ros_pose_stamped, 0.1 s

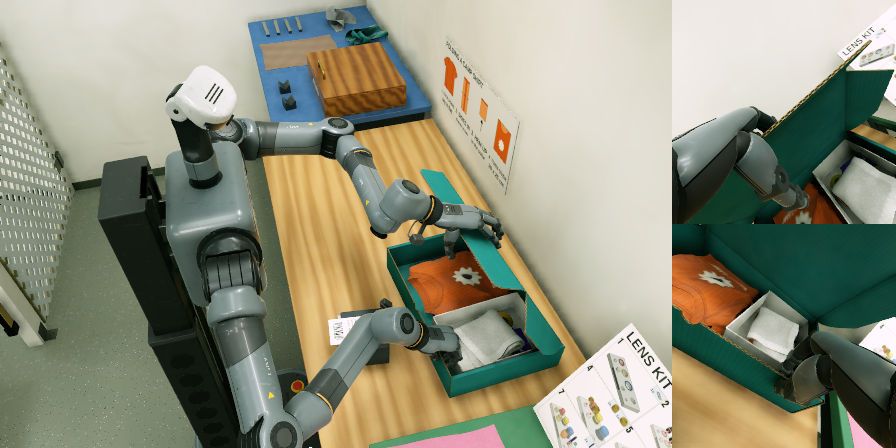R 489 -263 75, 7 0 -100, 100 -1 7, 0, tips 17 39 123, 24 53 124, 6 54 124, -13 56 121. L 600 -147 296, 33 -7 -94, -93 16 -34, 91, tips 17 6 122, 28 -97 126, 6 -105 124, -18 -105 121. Base. Camera 150 -935 1214, 12 71 -69, 97 -23 -6
right_pose: {position: {x: 0.4885, y: -0.2631, z: 0.0748}, orientation: {x: 0.712, y: 0.702, z: 0.026, w: 0.027}}
right_gripper: {position: 0.0000}
right_thumb: {thumb_x: 0.0169, thumb_y: 0.0388, thumb_z: 0.1233}
right_index: {index_x: 0.0240, index_y: 0.0528, index_z: 0.1245}
right_middle: {middle_x: 0.0056, middle_y: 0.0543, middle_z: 0.1244}
right_ring: {ring_x: -0.0133, ring_y: 0.0555, ring_z: 0.1207}
left_pose: {position: {x: 0.5997, y: -0.1468, z: 0.2963}, orientation: {x: -0.635, y: 0.753, z: -0.136, w: 0.106}}
left_gripper: {position: 0.0910}
left_thumb: {thumb_x: 0.0173, thumb_y: 0.0064, thumb_z: 0.1224}
left_index: {index_x: 0.0281, index_y: -0.0968, index_z: 0.1260}
left_middle: {middle_x: 0.0056, middle_y: -0.1054, middle_z: 0.1244}
left_ring: {ring_x: -0.0178, ring_y: -0.1051, ring_z: 0.1213}
base: {forward: 0.0000, left: 0.0000, turn_left: 0.000}

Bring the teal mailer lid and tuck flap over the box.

right_pose: {position: {x: 0.4892, y: -0.2633, z: 0.0749}, orientation: {x: 0.713, y: 0.701, z: 0.027, w: 0.027}}
right_thumb: {thumb_x: 0.0209, thumb_y: 0.0568, thumb_z: 0.1163}
right_index: {index_x: 0.0240, index_y: 0.0456, index_z: 0.1216}
right_middle: {middle_x: 0.0056, middle_y: 0.0495, middle_z: 0.1219}
right_ring: {ring_x: -0.0133, ring_y: 0.0531, ring_z: 0.1197}
left_pose: {position: {x: 0.6021, y: -0.1473, z: 0.2950}, orientation: {x: -0.628, y: 0.761, z: -0.127, w: 0.103}}
left_gripper: {position: 0.0765}
left_thumb: {thumb_x: 0.0175, thumb_y: 0.0060, thumb_z: 0.1225}
left_index: {index_x: 0.0271, index_y: -0.0890, index_z: 0.1269}
left_middle: {middle_x: 0.0056, middle_y: -0.1047, middle_z: 0.1251}
left_ring: {ring_x: -0.0177, ring_y: -0.1045, ring_z: 0.1205}
